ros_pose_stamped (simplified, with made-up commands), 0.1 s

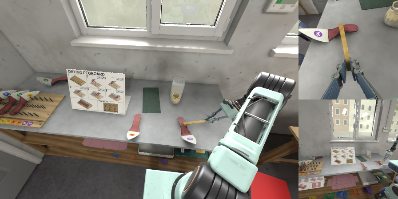R 476 -211 44, -11 63 -77, 97 25 6, 13. Base. Head 6 49. Camera -2 143 762, 66 7 -75, 10 -99 0
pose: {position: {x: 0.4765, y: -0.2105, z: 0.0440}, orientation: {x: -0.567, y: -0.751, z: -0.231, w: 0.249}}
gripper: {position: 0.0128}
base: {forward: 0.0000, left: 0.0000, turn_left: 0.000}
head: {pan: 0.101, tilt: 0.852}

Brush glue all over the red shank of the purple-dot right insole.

pose: {position: {x: 0.4703, y: -0.1840, z: 0.0465}, orientation: {x: -0.566, y: -0.752, z: -0.229, w: 0.249}}
gripper: {position: 0.0092}
base: {forward: 0.0000, left: -0.0001, turn_left: 0.000}
head: {pan: 0.098, tilt: 0.850}
